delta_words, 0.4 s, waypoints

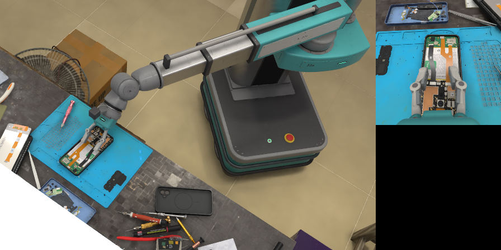R -107 1195 600, -44 58 -68, -84 0 54, 32. Camera 1227, 13 86 49, 99 -15 0

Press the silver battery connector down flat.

R right 1 down 2 tipright 1 close 32
